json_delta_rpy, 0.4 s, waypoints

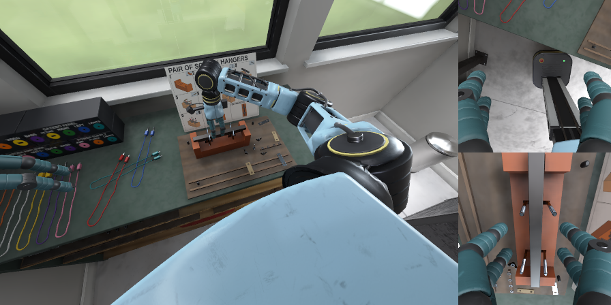R 480 -243 147, -2 0 -100, 95 -31 -2, 62, tips 19 -40 134, 19 38 134, -19 38 134, -19 -38 134. L 361 199 379, 0 0 -100, 0 -100 0, 112, tips 19 66 131, 19 -66 131, -19 -66 131, -19 66 131. Base. Head -36 58. Camera 109 -40 630, 42 -31 -85, -59 -81 0

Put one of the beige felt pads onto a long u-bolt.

{"right": {"position": {"x": -0.1, "y": 0.1, "z": -0.1}, "grip": 1.00, "thumb": {"thumb_x": 0.0, "thumb_y": -24.7, "thumb_z": -2.7}, "index": {"index_x": 0.0, "index_y": 27.4, "index_z": -2.7}, "middle": {"middle_x": 0.0, "middle_y": 27.4, "middle_z": -2.7}, "ring": {"ring_x": 0.0, "ring_y": -27.4, "ring_z": -2.7}}, "left": {"position": {"x": 0.2, "y": -0.1, "z": 0.0}}}
